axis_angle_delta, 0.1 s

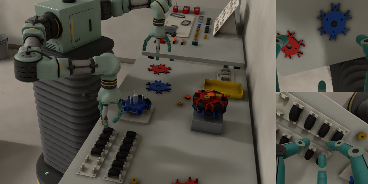R 484 -274 922, 3 -7 -100, -35 93 -7, 34, tips 0 -34 147, 18 11 147, -18 11 147. L 360 283 1000, 0 -1 -100, 55 -84 1, 139, tips 0 78 147, 67 -39 146, -67 -39 147. Base. Camera 1157 -1076 1651, -48 72 -50, 82 57 2

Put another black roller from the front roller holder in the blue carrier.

right position: 1.3 -7.0 -2.5; rotation: 0.94 0.35 0.00 2.8; thumb: 0.0 0.0 0.0; index: 0.0 0.0 0.0; middle: 0.0 0.0 0.0
left position: 0.0 0.0 0.0; gripper: 13.9; thumb: 0.0 0.0 0.0; index: -0.1 0.0 0.0; middle: 0.0 0.0 0.0
